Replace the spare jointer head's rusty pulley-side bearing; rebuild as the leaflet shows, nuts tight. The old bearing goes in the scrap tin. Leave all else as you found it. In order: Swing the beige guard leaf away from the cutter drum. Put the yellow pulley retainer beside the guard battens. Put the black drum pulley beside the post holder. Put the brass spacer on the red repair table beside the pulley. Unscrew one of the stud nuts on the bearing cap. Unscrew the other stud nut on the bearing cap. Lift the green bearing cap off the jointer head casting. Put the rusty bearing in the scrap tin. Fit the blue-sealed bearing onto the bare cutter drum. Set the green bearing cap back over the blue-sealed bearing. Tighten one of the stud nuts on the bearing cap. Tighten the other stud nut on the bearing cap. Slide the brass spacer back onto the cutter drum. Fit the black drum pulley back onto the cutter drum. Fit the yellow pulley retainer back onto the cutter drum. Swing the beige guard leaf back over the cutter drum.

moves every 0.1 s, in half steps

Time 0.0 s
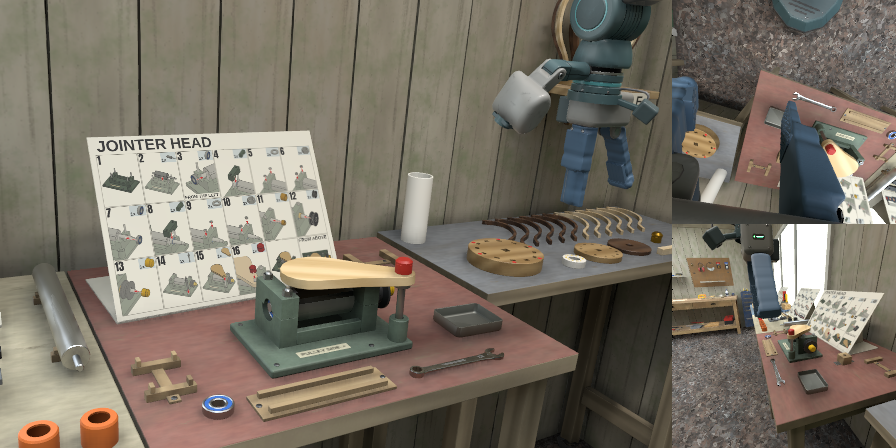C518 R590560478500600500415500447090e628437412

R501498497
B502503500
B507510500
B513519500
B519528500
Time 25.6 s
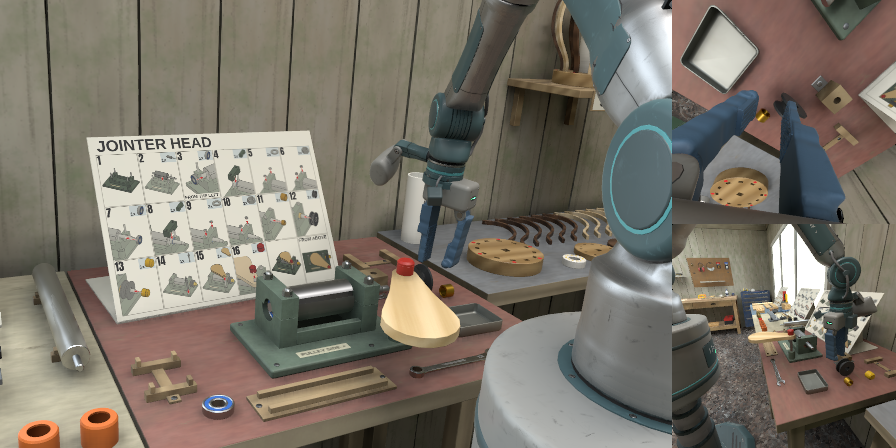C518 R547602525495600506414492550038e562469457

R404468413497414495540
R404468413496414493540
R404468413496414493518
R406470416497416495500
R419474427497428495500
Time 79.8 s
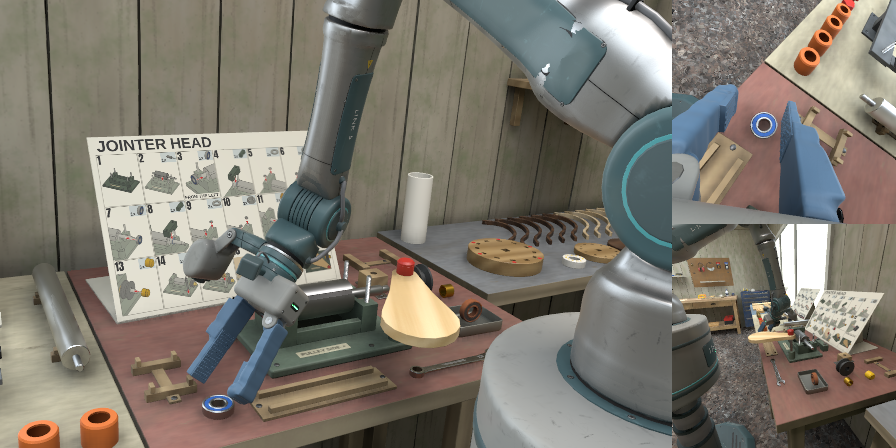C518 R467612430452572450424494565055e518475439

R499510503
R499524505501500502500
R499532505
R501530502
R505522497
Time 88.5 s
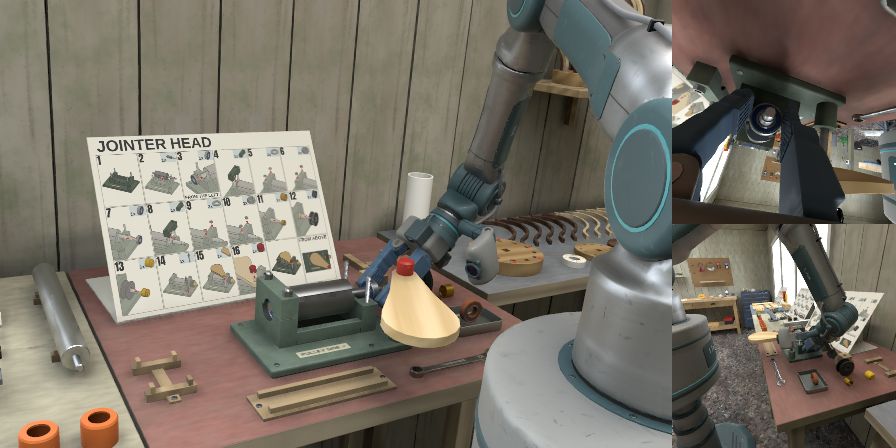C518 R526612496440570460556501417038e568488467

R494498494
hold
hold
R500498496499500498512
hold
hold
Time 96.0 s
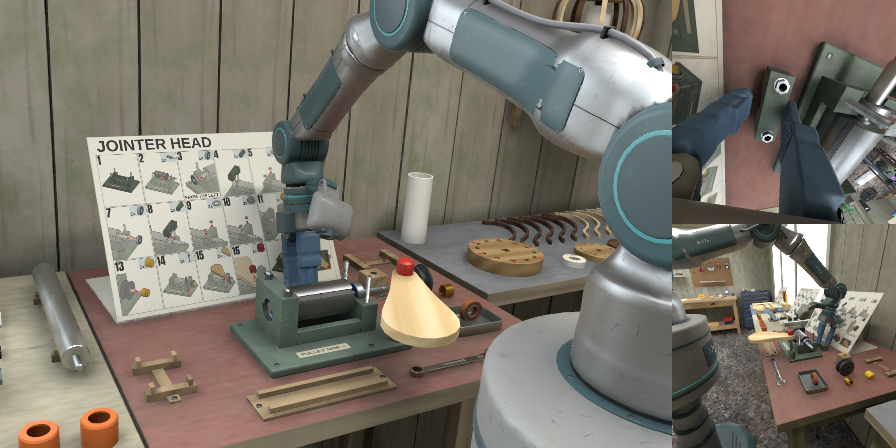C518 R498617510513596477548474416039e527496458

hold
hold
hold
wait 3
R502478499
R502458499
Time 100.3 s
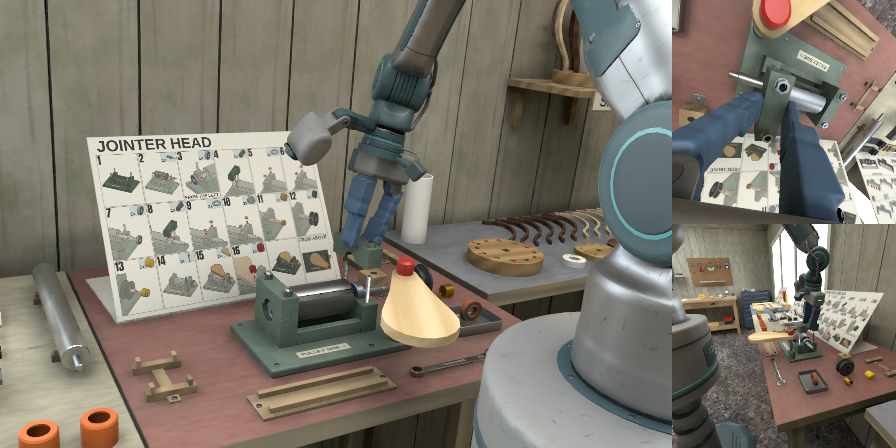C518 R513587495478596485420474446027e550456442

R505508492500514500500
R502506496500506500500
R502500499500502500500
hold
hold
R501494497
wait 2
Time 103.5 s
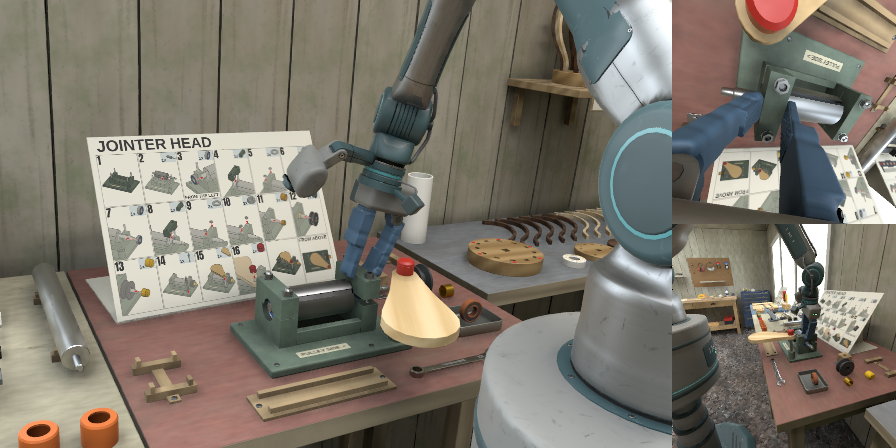C518 R514600494477597487416474453027e548461447

R499506498
R499504498
R501504497
hold
hold
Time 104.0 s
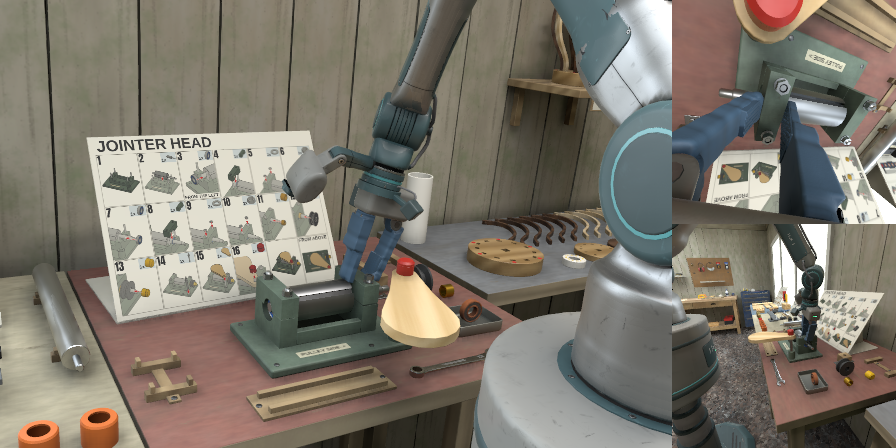C518 R513601494477597488416474453027e548462448

R499496498
hold
hold
hold
R501494497
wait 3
R501498497500500500513
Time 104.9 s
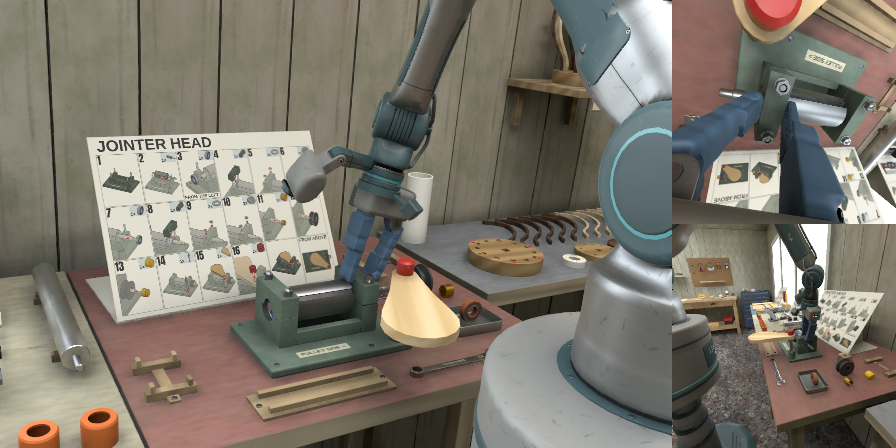C518 R513601494477597487416474453027e548462448

hold
hold
hold
R499498498500500500540
R498492497502500496540
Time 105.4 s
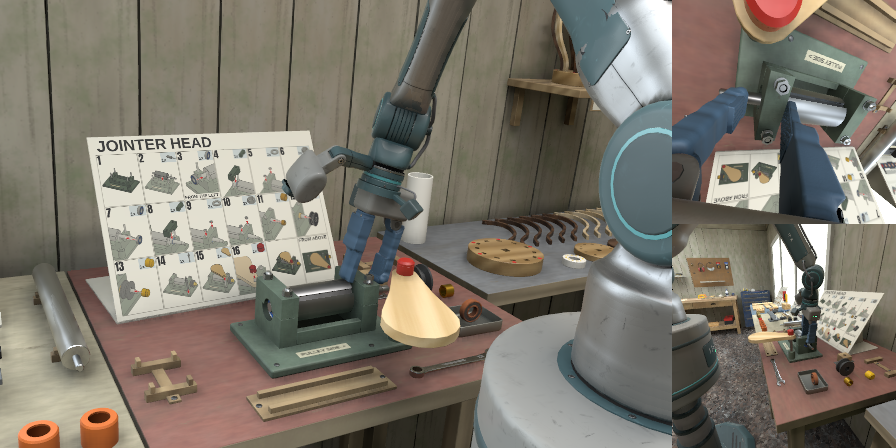C518 R513601494477597487416474453054e548463448

R497482495505500492536
R501476490510500485500
R511474484515500475500
R519484473515500475500
R524496462510500482500
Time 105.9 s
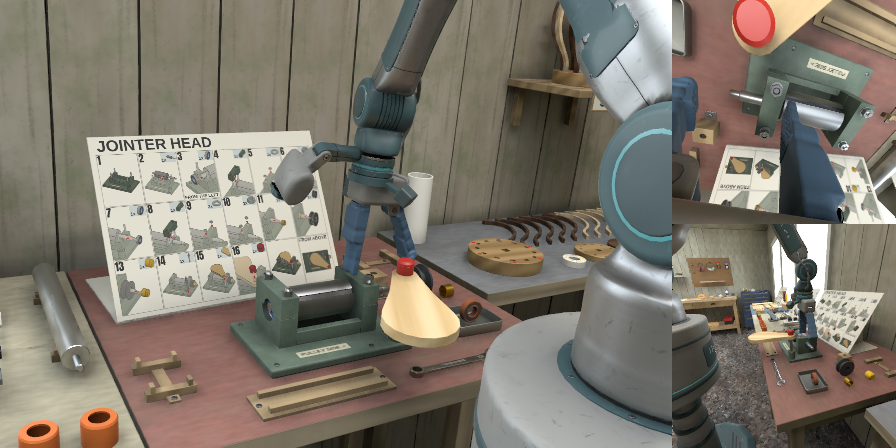C518 R515597491493600497413492451090e544456440

R526506461504500488500
R523506468504500491500
R521502485
R524500502501500497500
R509498527
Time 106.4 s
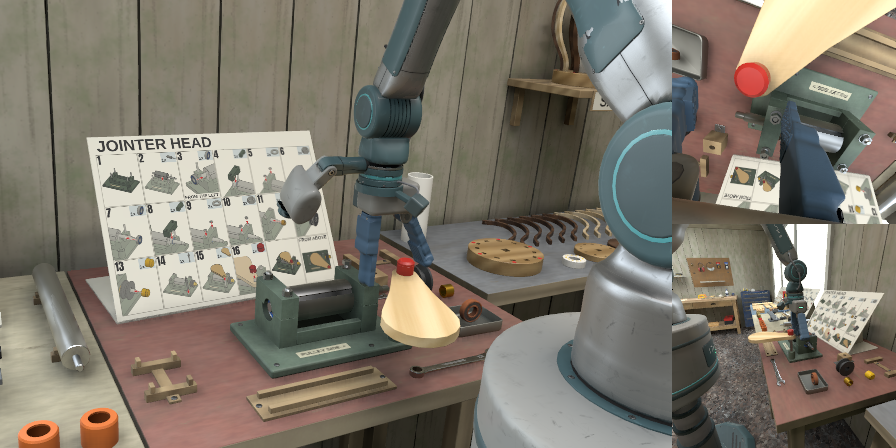C518 R521598485500600500413500451090e544454437

R484498551
R474498550
R476498519
R496498477
R520496444
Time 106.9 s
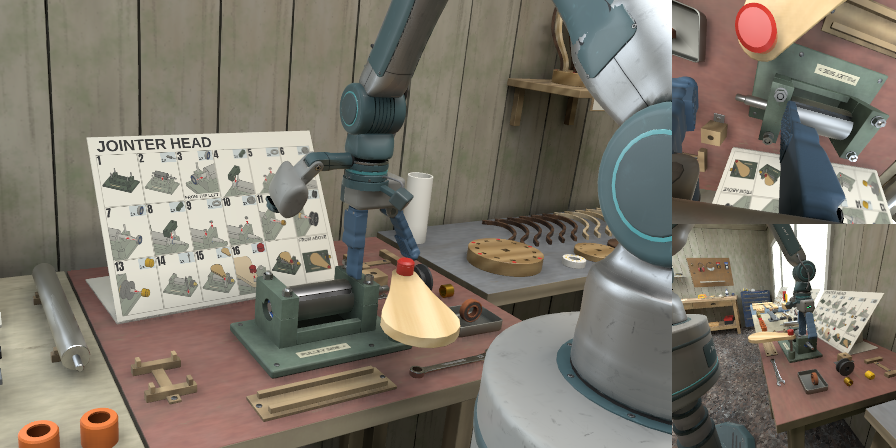C518 R517598490500600499413500451090e542456439

R532496455
R531498489
R507500528
R483500554
R475498552
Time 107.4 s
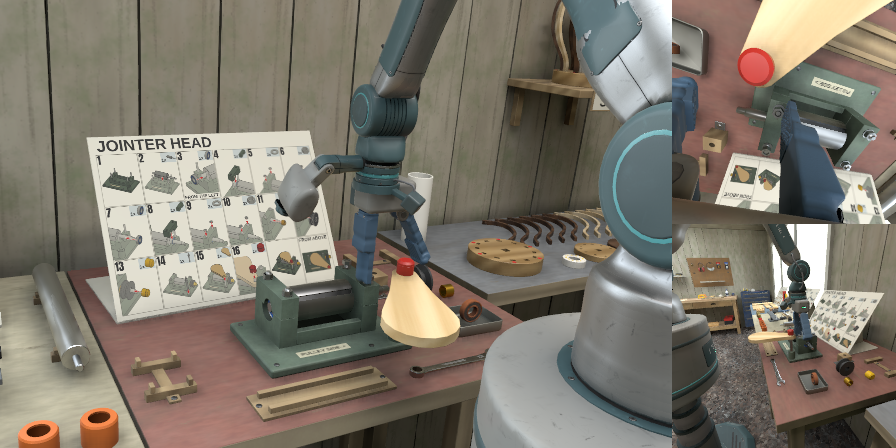C518 R519598489500600499413499450090e543456439

R476498519
R496498477
R521498446
R533496457
R531498489
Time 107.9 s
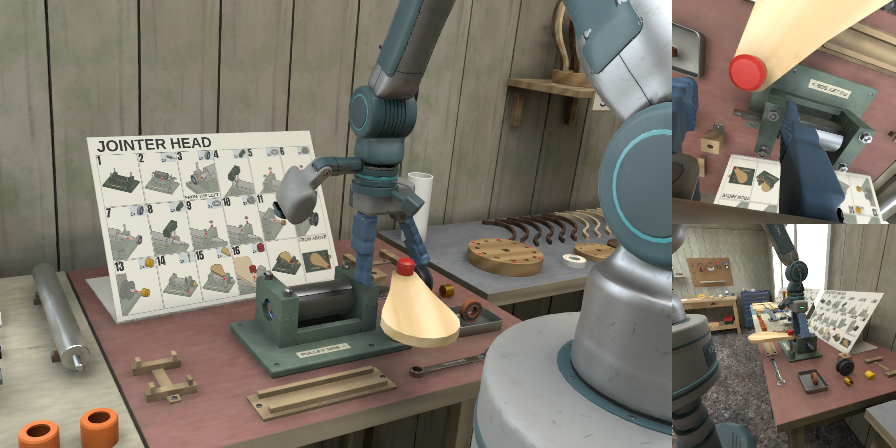C518 R520598485500600500413500451090e543454437

R506498526
R483500554
R475500552
R476498522
R497498479
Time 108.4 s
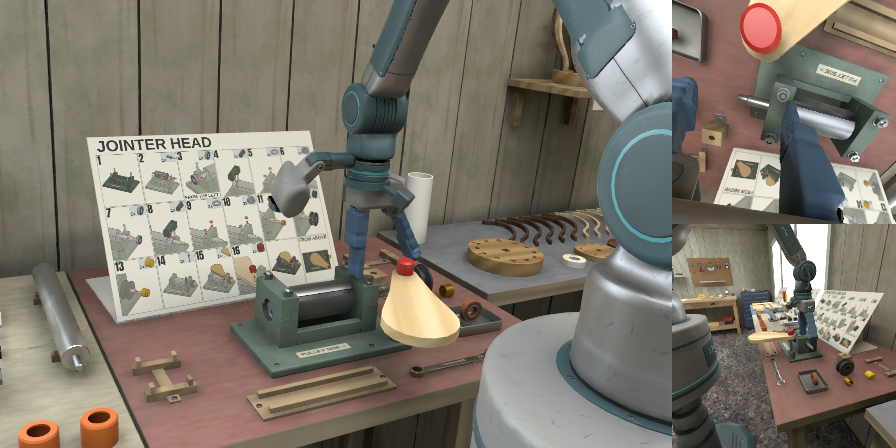C518 R516598492500600499413500451090e542457440

R521498446
R533498457
R531498489
R507498528
R483498554
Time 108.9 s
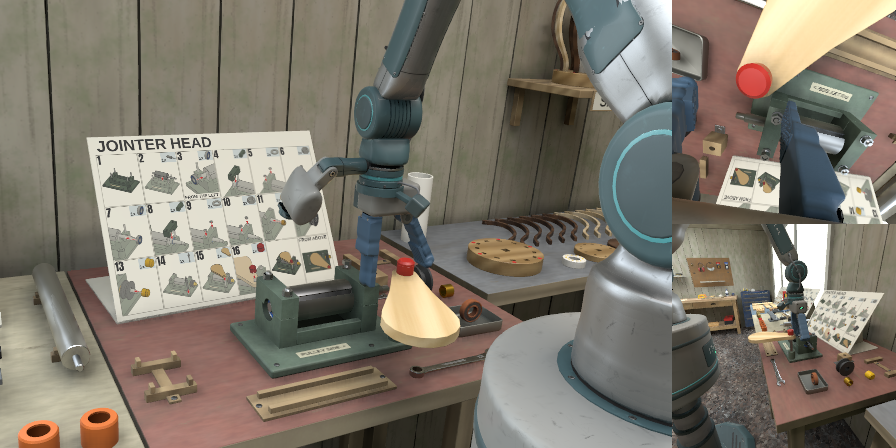C518 R521599486500600499413500450090e544455438

R474498550
R476498522
R496498477
R520498444
R533498454
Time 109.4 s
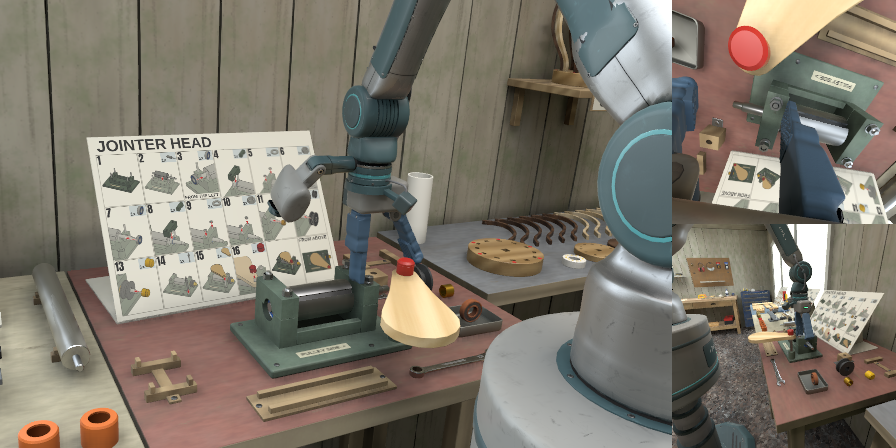C518 R518599487500600500413500451090e542455438

R531498489
R507498528
R484498556
R474498550
R476498522
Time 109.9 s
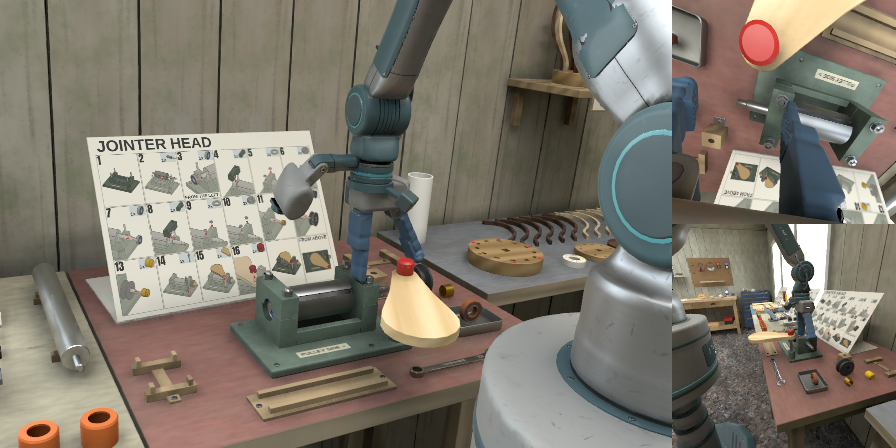C518 R517599492500600499413499451090e542457441

R496498477
R520498444
R533498457
R532498490
R507498528
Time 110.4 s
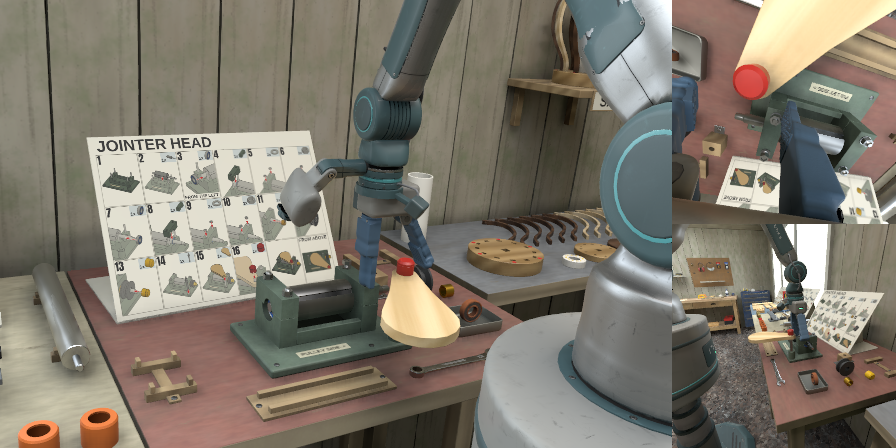C518 R521599485500600500413500451090e544454438

R485498553
R474498550
R476498522
R484498496
hold
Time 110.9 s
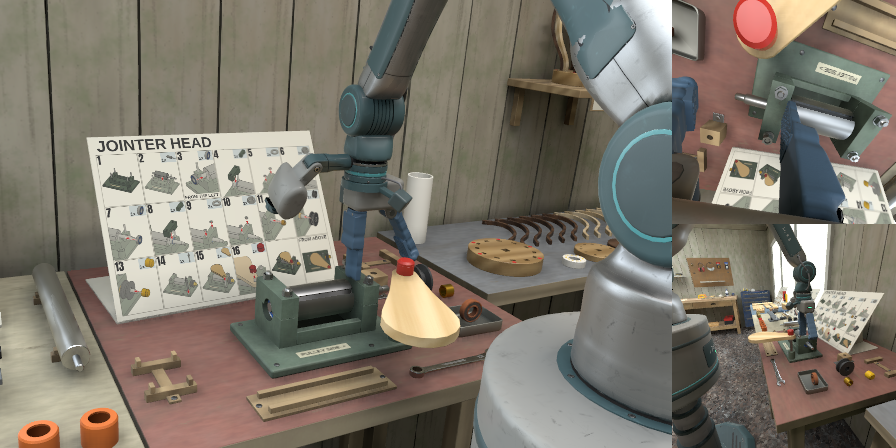C518 R516599492500600500413500451090e541458440

hold
hold
hold
hold
R510498482
R519496465
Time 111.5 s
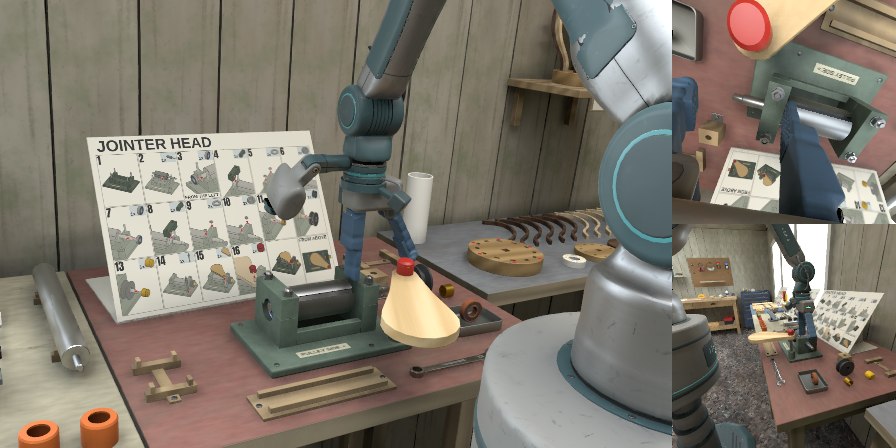C518 R516599490500600500413500451090e541457440

R522496463
R520496472
R522498489
R520498509
R499498533
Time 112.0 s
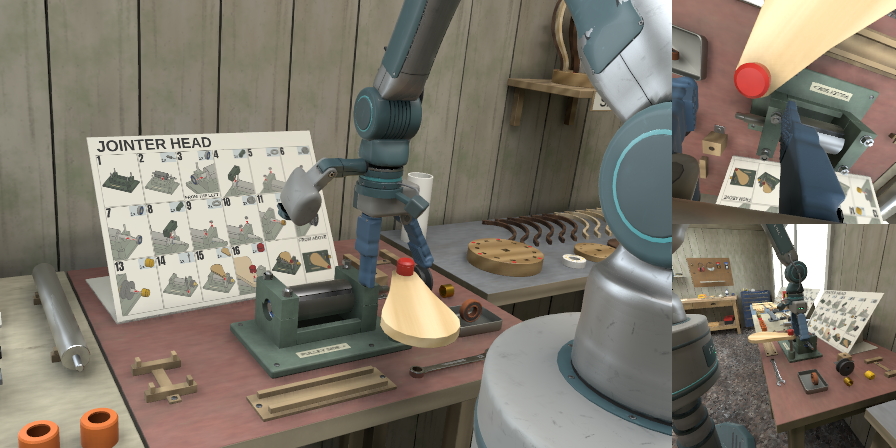C518 R521599485500600500413500451090e544454438

R482498552
R475498543
R480498510
R503498466
R526498445
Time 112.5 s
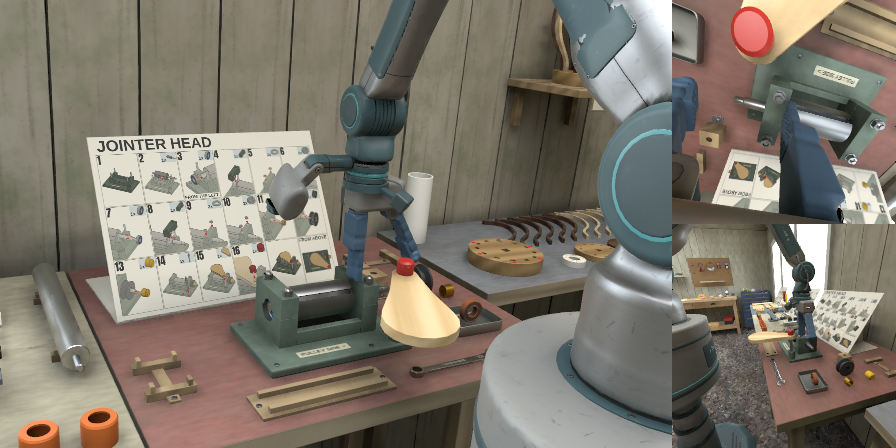C518 R517599489500600499413500451090e542456439

R532496464
R525498499
R498498536
R481498558
R475498543
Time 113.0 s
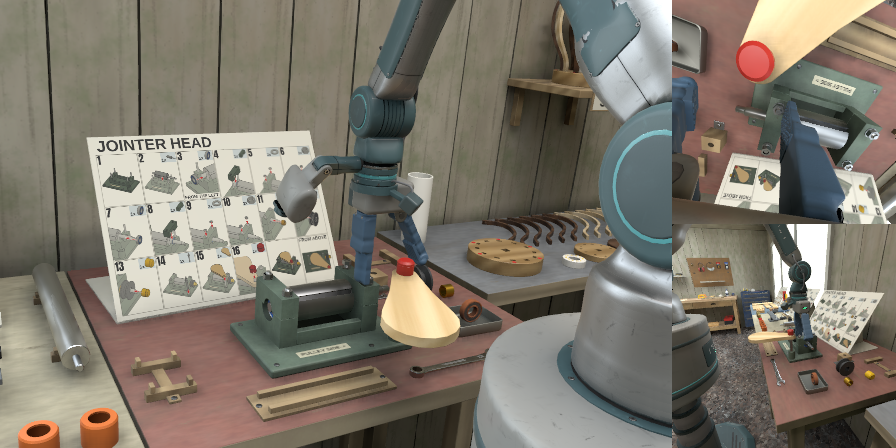C518 R518599490500600499413499451090e543457440

R479498508
R503498466
R526498445
R535496465
R526498501
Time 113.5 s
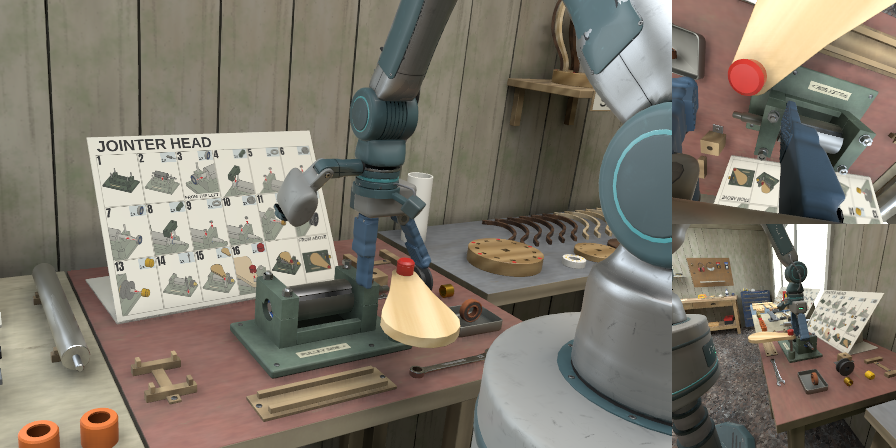C518 R521599485500600500413500451090e544454438

R498498536
R478498557
R473498544
R480498510
R503498466
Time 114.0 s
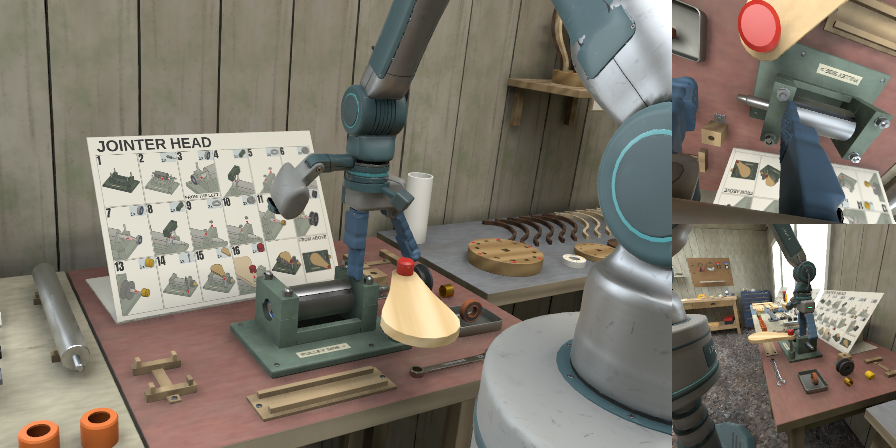C518 R516599492500600500413500451090e542458440

R526496445
R534496463
R526498501
R499500538
R479500559
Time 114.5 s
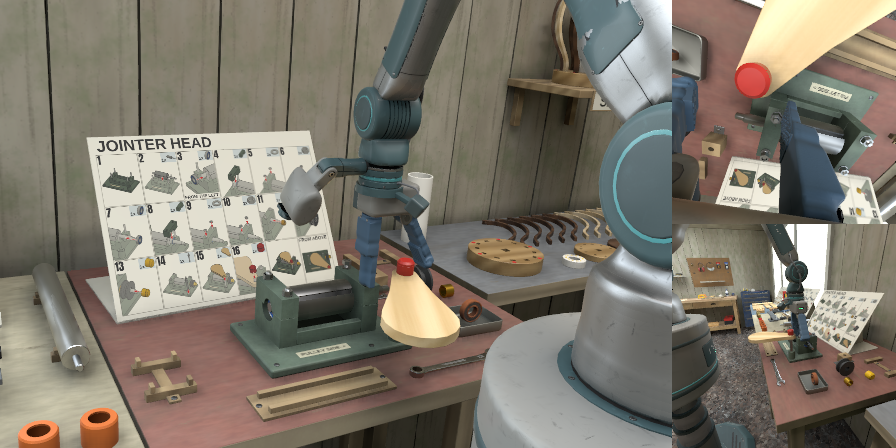C518 R520599486500600499413500451090e544455439

R472498547
R477498516
R502498468
R526496442
R534494463
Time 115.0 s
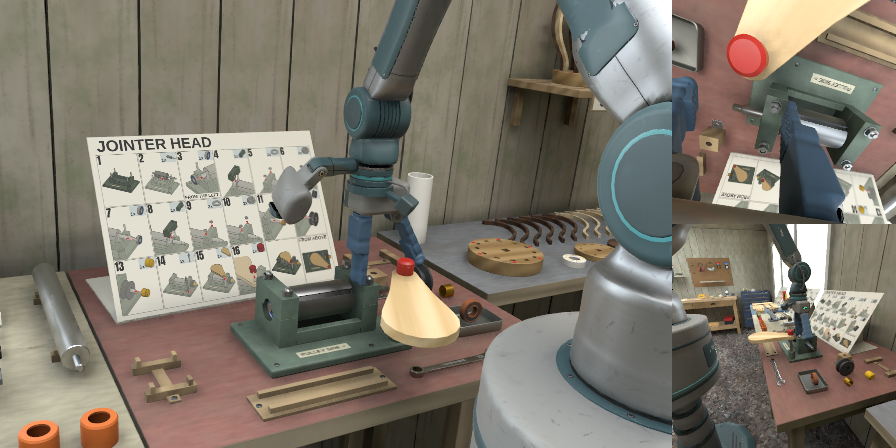C518 R519599486500600500413500451090e543455438

R526498501
R498500536
R479500559
R472498547
R475500520
